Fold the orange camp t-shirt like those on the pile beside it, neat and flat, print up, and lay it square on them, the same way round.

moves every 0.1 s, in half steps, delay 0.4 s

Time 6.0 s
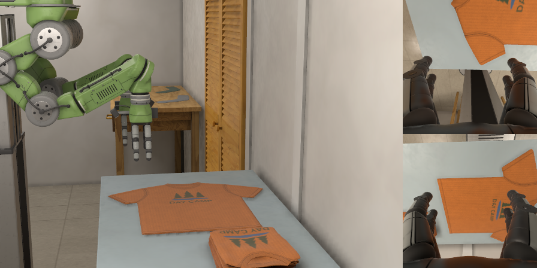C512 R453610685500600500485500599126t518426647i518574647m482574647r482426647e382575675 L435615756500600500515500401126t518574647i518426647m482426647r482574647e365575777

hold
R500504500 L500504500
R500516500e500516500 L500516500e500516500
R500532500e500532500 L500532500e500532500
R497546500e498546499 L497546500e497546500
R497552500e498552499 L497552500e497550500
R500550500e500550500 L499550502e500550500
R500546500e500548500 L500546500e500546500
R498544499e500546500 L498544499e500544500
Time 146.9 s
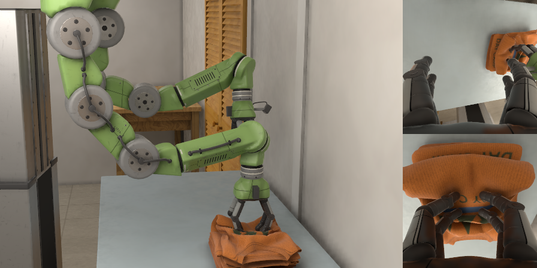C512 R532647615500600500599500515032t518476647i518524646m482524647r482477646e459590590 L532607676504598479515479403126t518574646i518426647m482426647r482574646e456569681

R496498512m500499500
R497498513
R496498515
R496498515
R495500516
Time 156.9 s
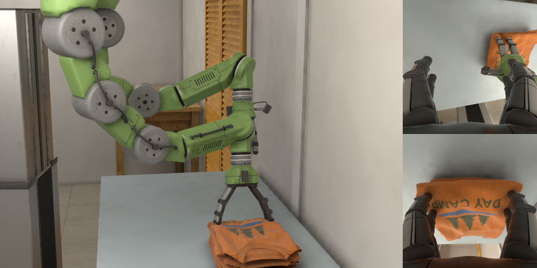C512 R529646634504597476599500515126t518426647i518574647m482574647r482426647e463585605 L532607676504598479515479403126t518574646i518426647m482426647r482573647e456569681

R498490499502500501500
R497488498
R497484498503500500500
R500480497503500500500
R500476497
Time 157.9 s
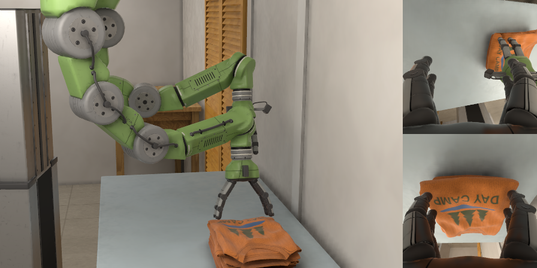C512 R529640634503598478599500515126t518426647i518574647m482574647r482426647e463584604 L532607676504598479515479403126t518574646i518426647m482426647r482573647e456569681

R497448490512500501500
R497446490512500501500
R499448489510502503500
R500450490510502503500
R500454490508500503500
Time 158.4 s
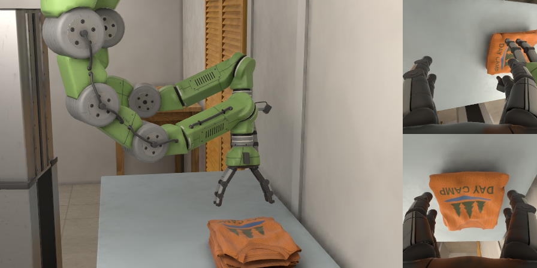C512 R529629634503599487599500516126t518426647i518574647m482574647r482426647e463582601 L532607676504598479515479403126t518574646i518426647m482426647r482574646e456569681

R500460490508500503500
R499466492506500502500
R498470493504500501500
R496474495504500501500
R498480493
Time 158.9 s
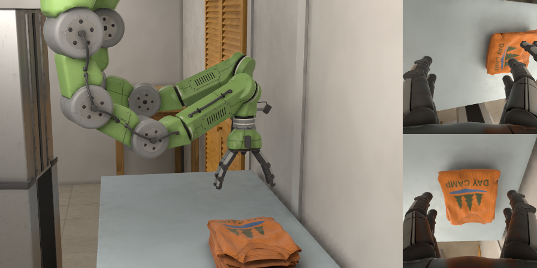C512 R529616632501600496599500515126t518426647i518574647m482574647r482426647e464578599 L532607676504598479515479403126t518574646i518426647m482426647r482574646e456569681

R498488496502500501500
R498494499
hold
hold
R491498495501498498500
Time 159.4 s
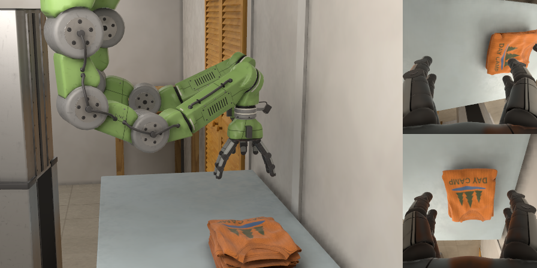C512 R529610630500600500599500515126t518426647i518574647m482574647r482426647e464575598 L531607676504598479515479403126t518574646i518426647m482426647r482574646e456569681

R485496493500496497500
R477496490500494497500
R475494490500492497500
R468494486501490496500
R464494485499490494500
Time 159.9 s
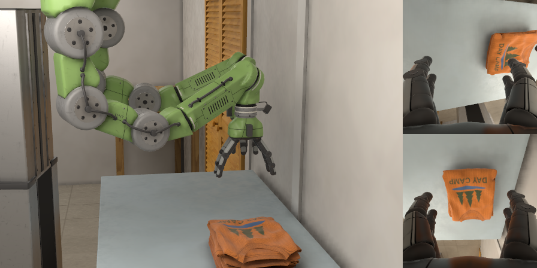C512 R528610630500600500599500516126t518426647i518574647m482574647r482426647e463575597 L532607676504598479515479403126t518574646i518426647m482426647r482574646e456569681

R456494481499488494500
R452492481499486494500
R446492478499484492500
R444492477499484492500
R446492478501484493500
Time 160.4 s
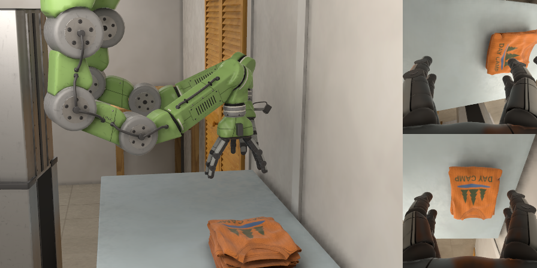C512 R521608627505600500597495524126t518426647i518574647m482574647r482426647e454577593 L532607676504598479515479403126t518574646i518426647m482426647r482574646e456569681

R450492479499484494500
R453494482499486494500
R459494484499488494500
R467496487498490496500
R473496489498492499500
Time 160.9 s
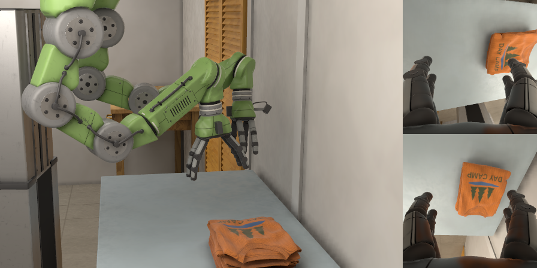C512 R507606622512599502592488538126t518426647i518574647m482574647r482426647e439580586 L531607676504598479515479403126t518574646i518426647m482426647r482574646e456569681

R477496490498494499500
R481498493500496497500
hold
hold
hold
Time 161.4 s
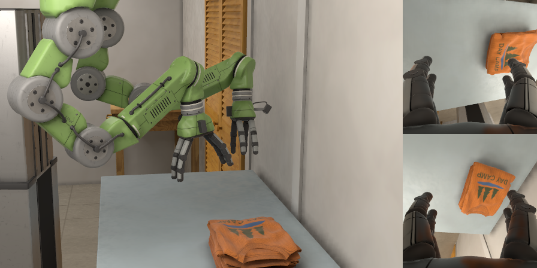C512 R499605618516599502587484546126t518426647i518574647m482574647r482426647e431581581 L531607676504598479515479403126t518574646i518426647m482426647r482574646e456569681

hold
hold
hold
hold
hold
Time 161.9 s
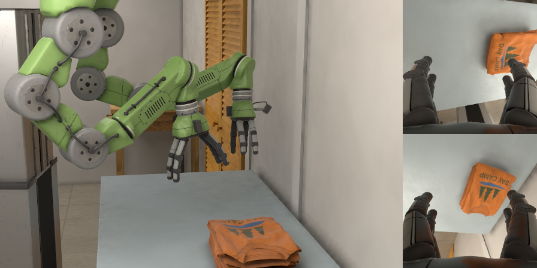C512 R497605618517598502586484548126t518426647i518574647m482574647r482426647e430581581 L532607676504598479515479403126t518574646i518426647m482426647r482574646e456569681

hold
hold
hold
hold
hold
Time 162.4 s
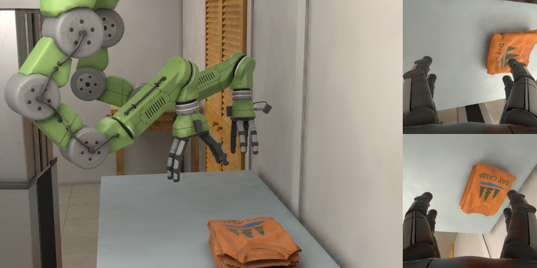C512 R497605618517598502586484548126t518426647i518574647m482574647r482426647e430581581 L531607676504598479515479403126t518574646i518426647m482426647r482574646e456569681

hold
hold
hold
hold
hold
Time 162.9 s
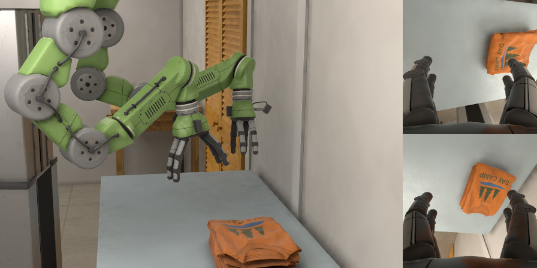C512 R497605618517598502586484548126t518426647i518574647m482574647r482426647e430581581 L532607676504598479515479403126t518574646i518426647m482426647r482574646e456569681

done
